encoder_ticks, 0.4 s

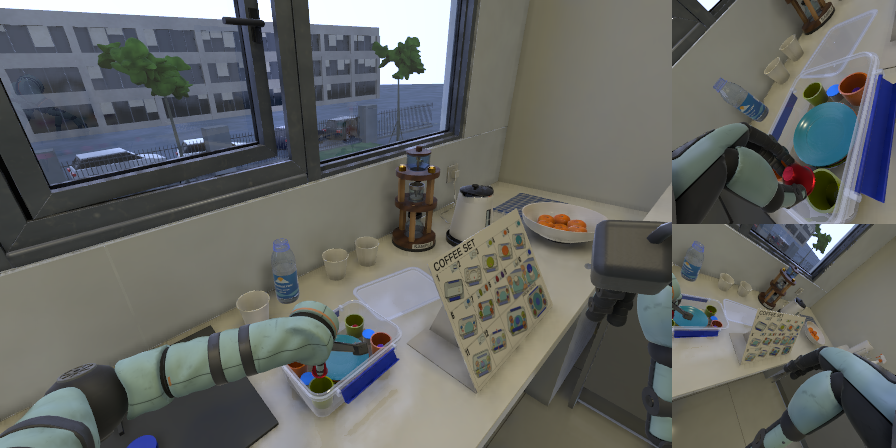R joints 150 66 -94 126 133 -94 117, 363 -78 1212, 0 -1 -100, 100 0 0, 81, tips 13 -10 103, 18 89 104, 3 90 105. L joints 52 54 -47 105 67 -111 121, 547 263 874, 0 0 -100, -84 -54 0, 21, tips 12 -22 105, 18 -57 105, 3 -55 105. Torso joints 237. Base. Camera 153 36 1394, 83 36 -43, 38 -92 -5
3757,2799,981,3483,3558,979,3380,81,13,-10,103,18,89,104,3,90,105,2638,2660,1512,3241,2812,785,3422,21,12,-22,105,18,-57,105,3,-55,105,237,0,0,2048

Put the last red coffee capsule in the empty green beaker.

3757,2799,981,3483,3558,979,3380,81,13,-10,103,18,89,104,3,90,105,2597,2636,1489,3206,2718,865,3398,7,13,-29,103,18,-52,104,4,-53,104,237,0,0,2048
